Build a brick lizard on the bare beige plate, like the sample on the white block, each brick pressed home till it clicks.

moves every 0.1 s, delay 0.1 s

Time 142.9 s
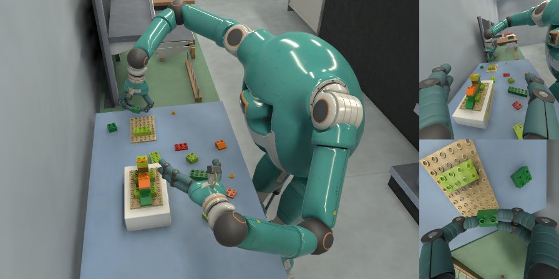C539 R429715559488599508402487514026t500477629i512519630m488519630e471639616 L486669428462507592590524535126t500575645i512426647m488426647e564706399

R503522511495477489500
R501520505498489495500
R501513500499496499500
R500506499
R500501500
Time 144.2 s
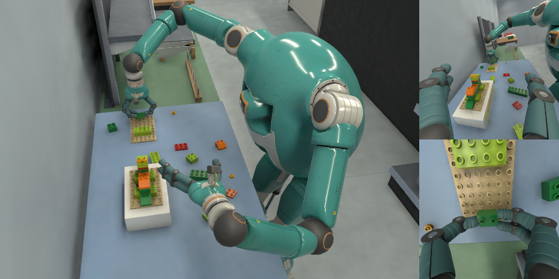C539 R431725563500600501401501486026t500477629i512519630m488519630e473641618 L486670428462507592590524535126t500575645i512426647m488426647e564706399

R500503500
R500503500
R500502500
R500502500
hold
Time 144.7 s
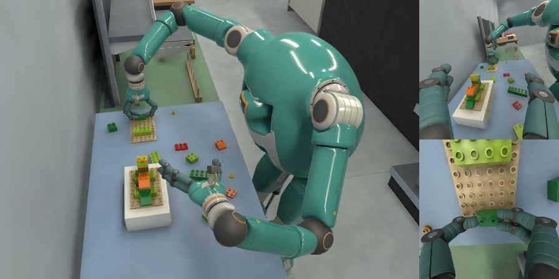C539 R432727563500600501401500486026t500477629i512519630m488519630e473642618 L486670428462507592590524535126t500575645i512426647m488426647e564706399

R500501500
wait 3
R500502500
R500504500
R500507500
R500509500
R500510500
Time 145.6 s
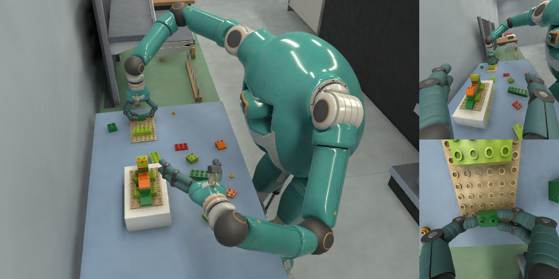C539 R432728563500600501401500486026t500476629i512519630m488519630e473642618 L486669428462507592590525535126t500575645i512426647m488426647e564706399

R500510500
R500512500
R500500500
R500500500
hold
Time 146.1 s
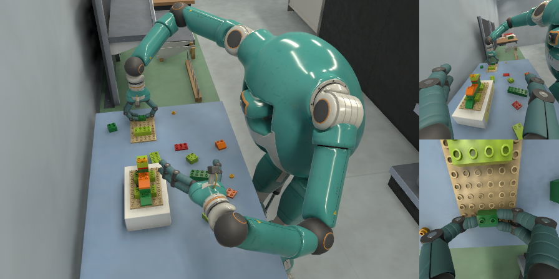C539 R432728563500600501401501486026t500476629i512519630m488519630e473643618 L486670428462507592590524535126t500575645i512426647m488426647e565706399

hold
hold
R500501500500500500500
R501501500t500513494i500490495m500490495
Rt500503499i500497499m500497499
R501500500t500499500i500501500m500501500
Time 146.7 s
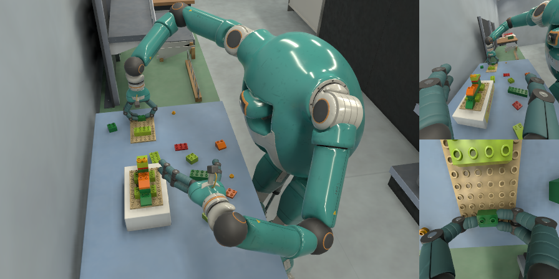C539 R432728563500600501401500486026t500476629i512519630m488519630e473642618 L486669428462507592590524535126t500575645i512426647m488426647e564706399

Rt500497500i500502500m500502500
R500498500t500497500i500503500m500503500
R500494500t500495500i500506500m500506500
R500488500t500489504i500515505m500515505
R500478500t500487511i500521516m500521516
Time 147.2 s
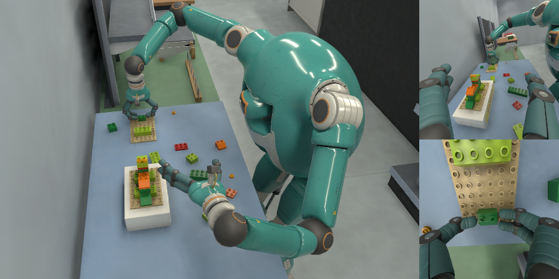C539 R432727563500600501401500486036t500471629i512524630m488524630e473642618 L486669428462507592590524535126t500575645i512426647m488426647e564706399

R500468498500504501500t500481515i500519514m500519514
R502461493498513504500
R502460488496524507500t500492506i500508503m500508503
R503469483494533509500
R503480479492538510500
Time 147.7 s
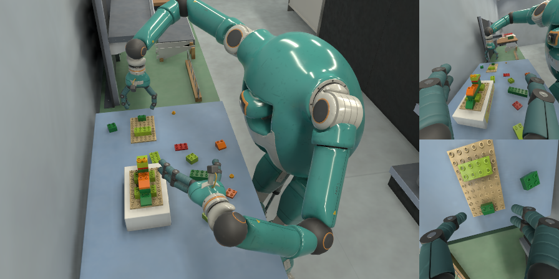C539 R432709559492600499401492512080t500450646i512548646m488548646e476633620 L486669428462507592590525535126t500575645i512426647m488426647e564706399

R503488476490540510500t500499499
R503493475488540509500t500499500
R503496474486540509500
R504499473485539508500
R504500472484536507500
